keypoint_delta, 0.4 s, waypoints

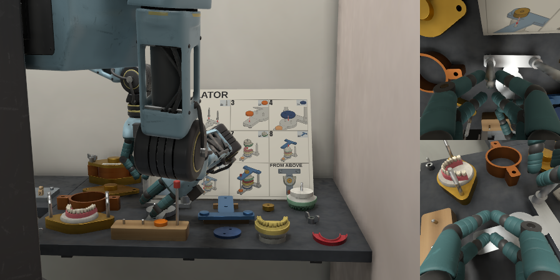R -136 359 1111, -69 66 28, 37 0 93, 0, tips 19 -5 131, 19 8 131, -19 7 129, -19 -7 129. L -163 306 1206, 0 100 0, 99 0 -12, 12, tips 19 14 131, 19 -14 131, -19 -12 131, -19 10 131. Base. Camera 398, 0 19 98, 100 1 0

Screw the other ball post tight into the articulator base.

R500506500499500498499500498t500501499i500497498m500499499r500501500 L500500501505501499496501500t500501500i500499500m500507500r500494500 B500500500
